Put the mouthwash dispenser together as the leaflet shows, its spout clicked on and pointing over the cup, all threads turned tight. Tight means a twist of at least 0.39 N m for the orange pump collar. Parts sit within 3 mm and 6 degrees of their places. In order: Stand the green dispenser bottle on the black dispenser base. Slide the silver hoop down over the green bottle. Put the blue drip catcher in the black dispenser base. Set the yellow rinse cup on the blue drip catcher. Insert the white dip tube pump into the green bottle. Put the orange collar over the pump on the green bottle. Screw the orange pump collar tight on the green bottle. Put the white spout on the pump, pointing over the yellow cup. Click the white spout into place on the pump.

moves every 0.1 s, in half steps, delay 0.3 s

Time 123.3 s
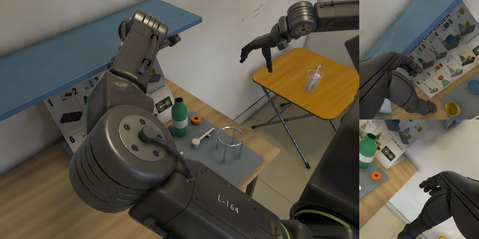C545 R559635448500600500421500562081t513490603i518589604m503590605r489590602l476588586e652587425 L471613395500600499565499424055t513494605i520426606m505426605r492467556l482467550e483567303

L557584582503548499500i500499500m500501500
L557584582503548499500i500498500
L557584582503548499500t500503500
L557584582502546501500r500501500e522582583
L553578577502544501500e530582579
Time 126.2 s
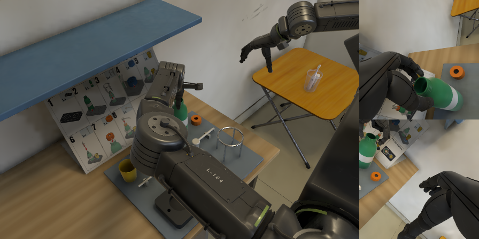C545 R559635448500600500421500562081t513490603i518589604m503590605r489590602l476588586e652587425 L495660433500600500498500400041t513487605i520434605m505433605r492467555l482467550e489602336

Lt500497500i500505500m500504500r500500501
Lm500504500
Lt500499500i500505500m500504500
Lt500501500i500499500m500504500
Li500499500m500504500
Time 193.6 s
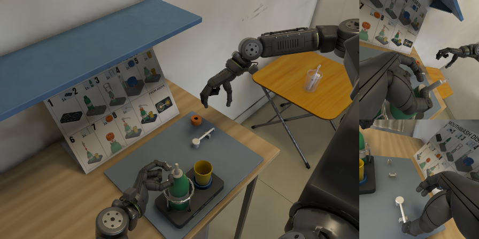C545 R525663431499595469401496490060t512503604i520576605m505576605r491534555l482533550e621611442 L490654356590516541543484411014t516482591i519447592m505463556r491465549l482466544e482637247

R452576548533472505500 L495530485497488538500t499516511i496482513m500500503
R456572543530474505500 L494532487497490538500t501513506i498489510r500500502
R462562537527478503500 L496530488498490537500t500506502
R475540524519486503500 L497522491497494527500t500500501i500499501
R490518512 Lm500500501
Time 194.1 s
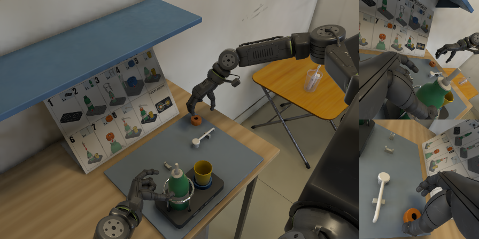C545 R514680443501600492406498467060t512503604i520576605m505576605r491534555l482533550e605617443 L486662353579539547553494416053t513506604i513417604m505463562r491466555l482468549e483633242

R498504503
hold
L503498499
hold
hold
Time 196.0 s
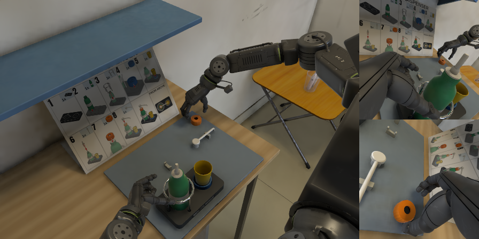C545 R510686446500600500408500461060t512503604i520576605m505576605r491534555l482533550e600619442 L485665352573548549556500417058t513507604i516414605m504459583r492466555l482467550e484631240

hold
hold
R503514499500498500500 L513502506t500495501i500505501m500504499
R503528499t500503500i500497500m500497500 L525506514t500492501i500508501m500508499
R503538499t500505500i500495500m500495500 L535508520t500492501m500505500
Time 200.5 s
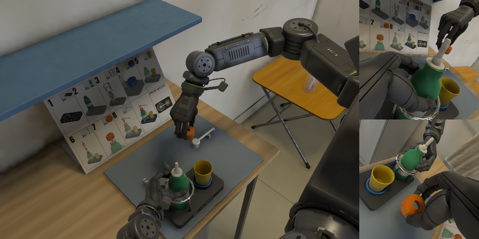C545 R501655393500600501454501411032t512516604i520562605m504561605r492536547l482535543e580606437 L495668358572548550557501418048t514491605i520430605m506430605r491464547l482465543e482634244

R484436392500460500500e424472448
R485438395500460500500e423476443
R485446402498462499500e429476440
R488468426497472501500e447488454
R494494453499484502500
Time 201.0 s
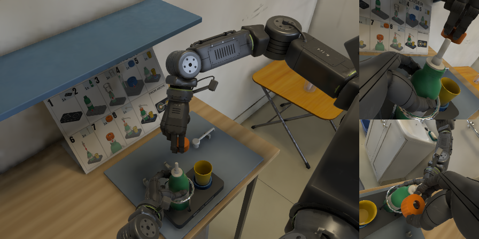C545 R497641369500600501483501401032t512516604i520562605m504561605r492536547l482535543e563600427 L495668358572548550557501418048t514491605i521430605m506430605r491464547l482465543e482634244

R500506478
R502506494500498500500
hold
hold
hold
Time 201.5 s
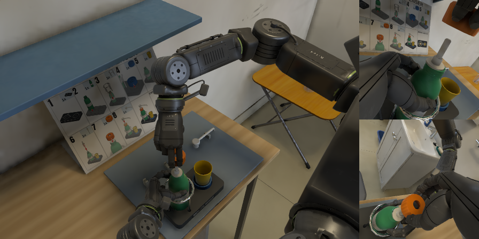C545 R495638359500600501497501400032t512516604i520562605m504561605r492536547l482535543e556599421 L495668358572548550556501417048t514491605i521430605m506430605r491464547l482465543e482634244

Lt500467491i498516498m499517495
hold
R502500504
Lt501464490i498517498m498518496
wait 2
R502518501498500496500
R501538503496500495500
R501554503496500495500
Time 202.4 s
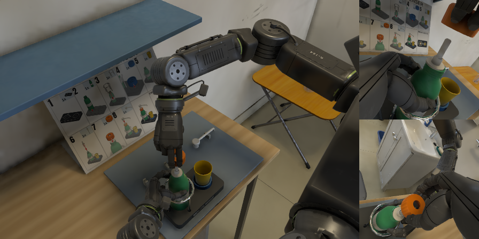C545 R495638359501600500497501400032t512516604i520562605m504561605r492536547l482535543e556599421 L495668358572548550557501418048t514491604i521430605m506430605r491464547l482465543e482634244

R502558501
R502550501
R504540500 Lt502465491i497517498
R504534500t505535487i497480494
R502528501e498510499
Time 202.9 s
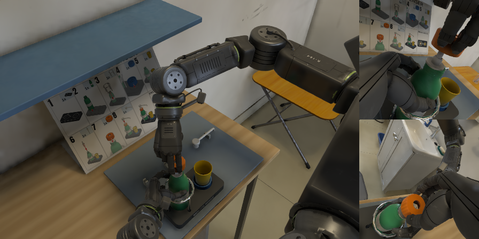C545 R495647359503600498497499400032t512516604i520562605m504561605r492536547l482535543e555606421 L495668358572548550556501417048t514491604i521430605m506430605r491464547l482465543e482634244

R502518501
R502508501
hold
hold
R504502498502512504500t503532488i499481495m501485495
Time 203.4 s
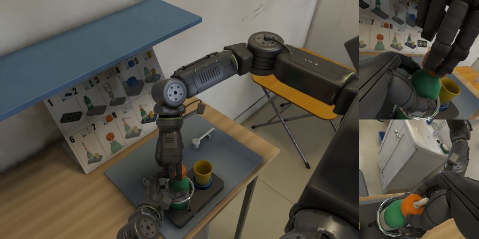C545 R495654359503600498497499400032t513516604i519562605m504561605r492536547l482535543e555608421 L495668358572548550556501417048t514491605i521430605m506430605r491464547l482465543e482634244

R505502496504528505500t502529491i499483496m501487496
R505502496504554505500t502526492i498485496m501489496
R501502498503580502500t503524493i498486496m500490497e536450526
R500502500502602501500t504523494i498488497
R500500500499614502500t504522495i499490498m500492498e528388497
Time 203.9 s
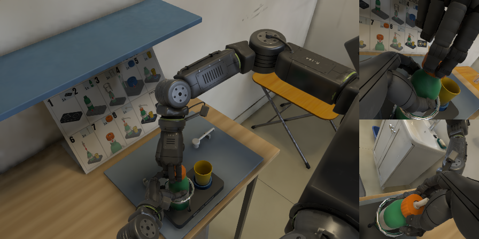C545 R495654358501600500482500402033t511515604i520561605m506561605r492536547l482535543e558606423 L495668358572548550556501417048t514491604i521430605m506430605r491464547l482465543e482634244

R502500501499616502500
R502502501499614502500t503521495m499493498e502416471 L503506499
R502502501499614502500
R501502503499624502500
R499500502501632503500t504520496
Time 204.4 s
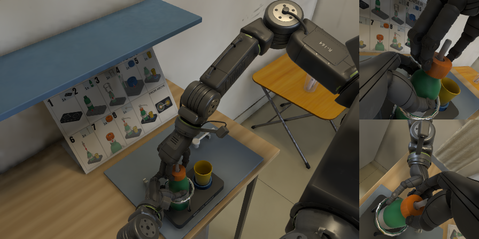C545 R495654359502600501416502446034t512514604i520561605m506560605r492536547l482535543e563585422 L495668358572548550556501417048t514491604i521430605m506430605r491464547l482465543e482634244

R499500502502636504500e438476422
R499500502503638502500e435454394
R501500503503638502500
R503500502503620502500t503513498i499495499m500496499e449474398
R504502500t501502500i500499500m500499500 Lt503465490i497519497m499520495
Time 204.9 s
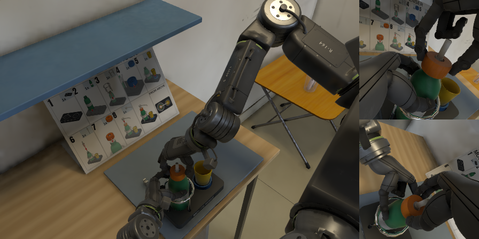C545 R495654359502600499408502538034t512514604i520560605m505560605r492536547l482535543e553580410 L495668358572548550556501417048t514491604i521430605m506430605r491464547l482465543e482634244

R504502500503518499500t500499500i500501500m500501500e489502484
R503502499501466498500i500502500m500502500e506524535
R503502499500428500500t501499500i500503500m500502500
R504502498500398500500t501498500i500503500m500503500
R506500499500380500500t501494500i500507500m500509500r500500501l500500501
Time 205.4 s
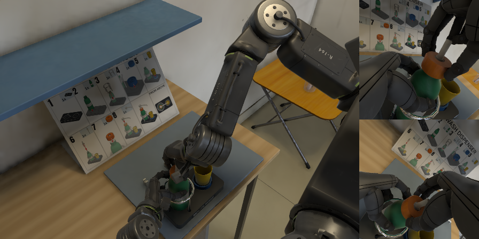C545 R495654359501600500433501574038t511512604i520562605m505561605r492536547l482535543e548578400 L495668358572548550556501417048t514491604i521430605m507430605r491464547l482465543e482634244

R506498499498370499500t501494500i500508500m500510500l501498503e563518586
R504498500497368501500t501496500m500507500r500498505l501498504
R503498502497374501500t500499500r500499503l500499502e551510554
R502498501497382501500t500504500i500497500m500498500r500499506l500500504 Lt502466491i497518498m498519495
R499496502496388502500t500506500i500495500m500495500
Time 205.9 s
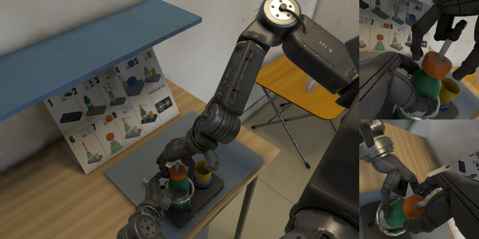C545 R496655359502600501400502496053t512506604i520571605m505572605r492535550l482533546e559582417 L495668358572548550556501417048t514491604i521430605m507430605r491464547l482465543e482634244

R497496501495392504500i500495500e508598543
R499496502496390502500t500505500i500495500m500495500 Lt502465490i498519497
R503500502496382500500t500504500i500495500m500495500 Lt502464490m499520495
R503498499496386500500t500504500i500495500m500495500
R502498497494406501500t500504500i501500500m500495500
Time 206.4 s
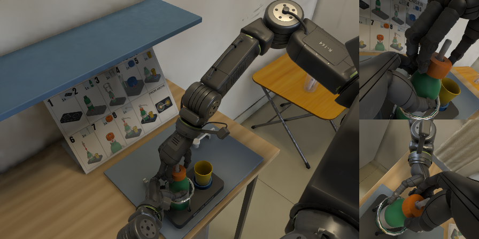C545 R495654359501600502437502422042t513512604i520566605m505567605r492534555l482533550e562594425 L495668358572548550556501417048t514491604i521430606m506430605r491464547l482465543e482634244

R503498495496436502500t500499500i500501500m500495500e470532476
R502500497499466502500t499503500i500498500m500499500
R501500498502506501500t499511498i499494499m500497498r500500498l500500499 Lt502466491i497518497m498519495
R500498500503560499500t500515497i499493499m500496498l501500498e528468523
R500498500502602501500t500512498i500496499m500497499r500500497 Lt502467492i497517498m498518496
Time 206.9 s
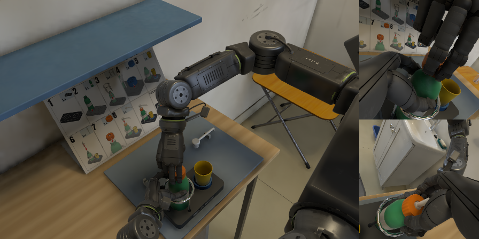C545 R496654358501600499495499400038t514512605i520564605m505562606r492534556l482533550e556608422 L495668358572548550556501417048t514491605i521430605m507430605r491464547l482465543e482634244

R500498500502622501500t501513498i500495499m500496499l501500498e541400517 Li497516498
R500496500499624502500t501515497i499493499m500495499r500500498l501500498
R502498501499618502500t502517497m500494499r500500498l500500498e512394474 Lt502466491i498517497m499518495
R502498501497614501500t502519496i499492498m500493498r500500498l500500498e497438475
R500498500499618502500t502518496r500500498l500500498
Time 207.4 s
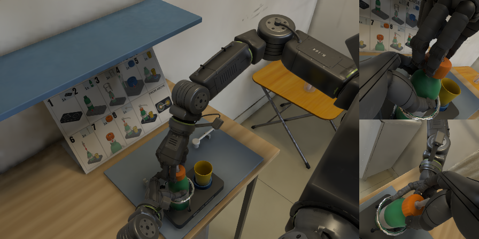C545 R495655359501600502434502425035t513514604i520562605m505561605r492534552l483533547e562593425 L495668358572548550556501417048t514491605i520430605m506430605r491464547l482465543e482634244

R498496503500628504500r500500498
R498496503500634504500i499492499r500500498l500501499e446482436
R499496502501638503500e438458405
R501498503503638502500e436448385
R501498503503638502500t503516497i499493499m500494499r500501499l500501499e439464384
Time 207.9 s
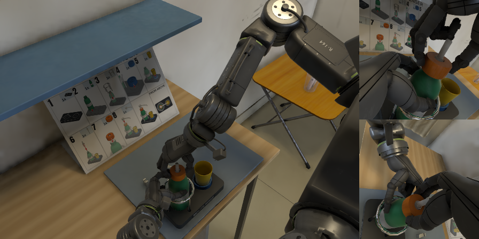C545 R495655359502600500400502506034t512515604i520562605m505561605r492534549l482533544e558584417 L495668358572548550556501417048t514491604i521430605m507430605r491464547l482465543e482634244

R502498504503604502500t502508499i499497499m500497499e457482412
R503498502503554499500t501500500i500501500m500501500r500500501l500499500
R504500500501494498500t500499500r500499501l500499501e497512508
R506500499501450498500t500499500i500502500m500502500e514530552
R503500499500414500500t500499500i500503500m500503500
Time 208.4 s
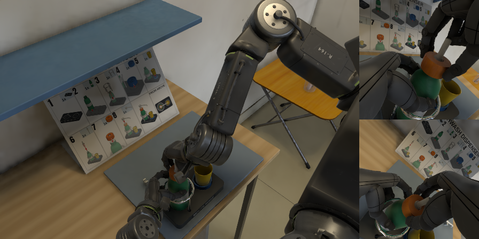C545 R495655359500600500438500579036t512513604i520562605m505562605r492534548l482534543e547576398 L494668358572548550556501417048t514491604i521430605m507430605r491464547l482465543e482634244

R503500499500390500500t500497500i500504500m500504500
R503500499498374499500t500494500i500509500m500508500r500500503l501499503e561514587
R504500500498368499500t501495500m500507500
R504498500497372501500r500499503l500500502e557510563
R504498500497378501500r500500502l500500501
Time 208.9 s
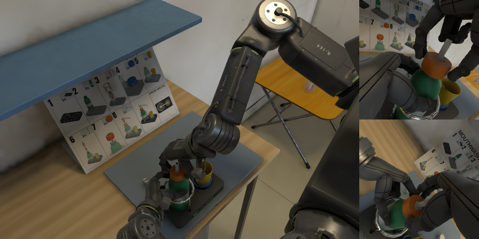C545 R495655359501600501404501528046t512509604i520568605m505567605r492533550l482533545e554581412 L495668358572548550556501417048t514491604i521430605m507430605r491464547l482465543e482634244

R502498501497386501500t500506500i500495500m500495500r500501503l500500503
R498496499496390502500t500506500e513566539
R497496501496392502500i500495500m500495500
R499498502494386501500t500504500i500495500m500495500
R503500502496380500500t500504500i500495500m500495500
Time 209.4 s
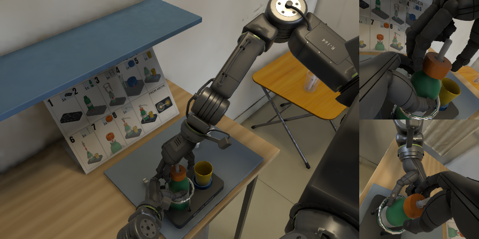C545 R496655359502600502420503441046t513510604i520568605m505568605r492534554l482533549e563585423 L495668358572548550556501417048t514491604i521430605m507430605r491464547l482465543e482634244

R503498499496392500500t500504500i500495500m500495500
R505498496496416502500t500504500i500498500m500498500e464548474
R504498498497450501500t500505500i499498500
R504498498499476502500t500512498i499495499m500495498r500500498l500500498
R503500499t500514497m500494498l501500498
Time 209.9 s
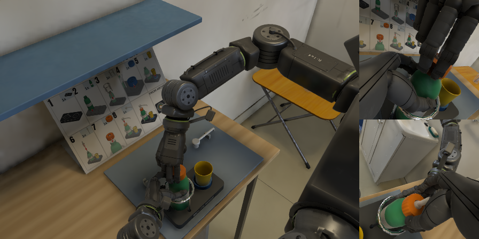C545 R495655359501600500486500401037t513513605i520563605m505563605r492534555l482533550e557606423 L495668358572548550556501417048t515491604i521430605m507430605r491464547l482465543e482634244

Rt500512497r500500498
Rt500516497i499493499m500492498r499500498l501500498
Rt499514498i500494500m500493499r499500498
R501496498500510500500i500494499r500500498l500500498
R500494496502524501500r500500498l500500498
R500494496503548499500i499495499m500494498r500500498
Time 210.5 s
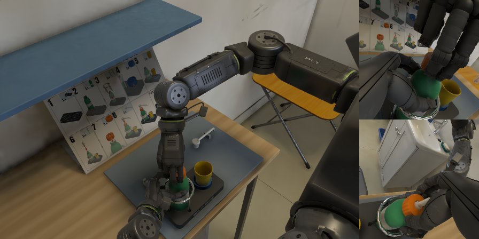C545 R496655359500600500497500400035t514515604i520562605m505562605r492534552l483533547e556607422 L495668358572548550556501417048t515491604i521430605m507430605r491464547l482465543e482634244

R499496497502574501500t500517497i499495499m500493498r500500498l500501498e529452521
R500496500502596501500t502519496i499495499r500501498
R500496500501610503500t503521495i499494499m499492497
R502496501501614503500r500501499l500501499
R503496499499612502500r500501499e504418476
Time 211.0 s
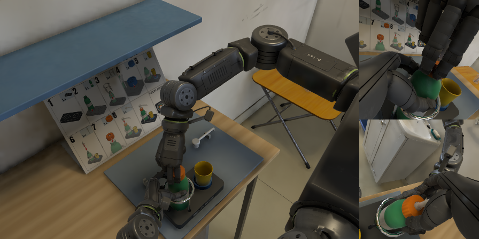C545 R495654358501600502465502406035t511514605i520560605m506561605r492534549l482533544e560600425 L494668358572548550556501417048t514491604i521430605m507430605r491464547l482465543e482633244

R501496498498612503500
R499496502498620503500
R498496503500630504500
R498494503500636504500e442484432
R499496502502638504500e436452397
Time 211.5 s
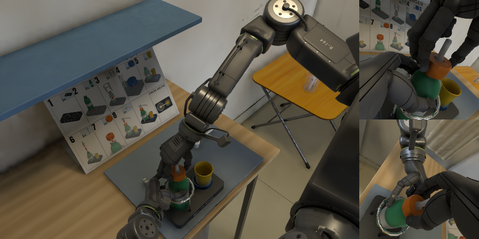C545 R495655358502600502407502464034t512515604i520561605m505562605r492535548l482535543e560584421 L495668358572548550556501417048t514491604i521430605m507430605r491464547l482465543e482634244

R501496503502638504500e436454385
R502496504503632502500t502514497i499494499m500493498e446458382
R503496502503590502500t501505500i500498500m500498500
R504496500503536499500t500499500i500501500m500501500
R506498499503480499500i500502500m500501500e502512518
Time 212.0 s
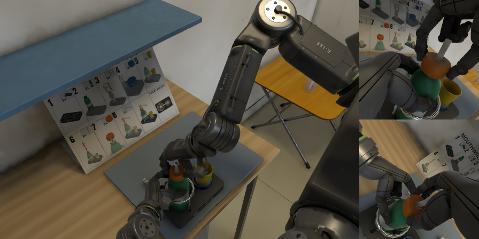C545 R495655359500600500420501560034t511515604i520561605m505562605r492536547l482535543e548577401 L494668358572548550556501417048t515491604i521430605m507430605r491464547l482465543e482634244

R506498499501440498500t501499500i500502500m500502500e519524555
R504500500499406497500t501498500i500503500m500502500
R503500499499384497500t500495500i500506500m500505500r500500501l500500501
R503500499498372499500t500493500i500509500m500508500r500499504l501498502e562514588
R504498500498368499500t501495500r500499503l500499504
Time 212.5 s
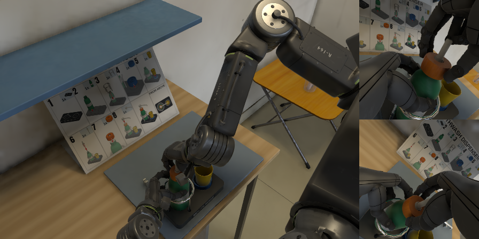C545 R495654359501600501423500563039t512512605i520563605m505564605r492536547l482535543e549578404 L495668358572548550556501417048t515491604i521430605m507430605r491464547l482465543e482634244

R504498500498372499500r500499505l500499503e553504558
R503498502497380501500t501501500i499500500m501499500l500500505
R502498501497388501500t500505500i500496500m501495500r500499504
R497496501496394502500t500505500e512572541
R497496501496394502500t500505500i500496500m500495500
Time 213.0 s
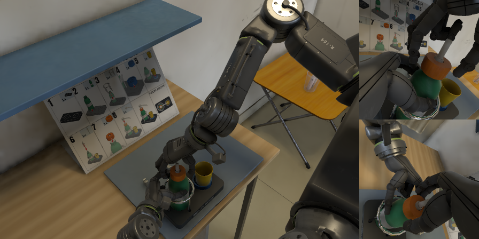C545 R496655358502600502403503474054t512506605i520573606m505572605r492534552l482533547e561580419 L495668358572548550556501417048t515491604i521430605m507430605r491464547l482465543e482634244

R499498502496388500500t500504500i500495500m500495500
R503500502496382500500t500504500i500495500m500494500
R504500498496398500500t500499500i500495500m500494500
R503498495497422501500i500494500m500494500
R503498495500454500500i500494500m500500499
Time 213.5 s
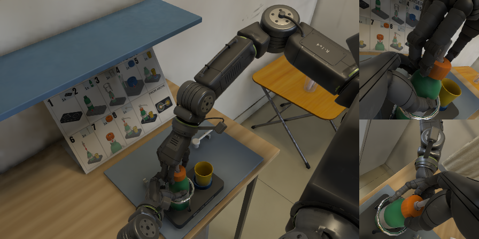C545 R495654359501600502453502412041t513512605i520566606m506564606r492533555l482533550e560600425 L495668358572548550556501417048t515491604i521430605m507430605r491464547l482465543e482634244

R502498497500486500500i500494500
R500500500502540501500t499502500i500499500m500498500e516474513
R501500503502588501500t500510499i499496499m500494499r500501499l500500499
R501498503502614501500t501518497i499494498m500491498r500500498l500500498
R502496501499618502500t502520496i499491497m499491497r500500497l501500498e530386498
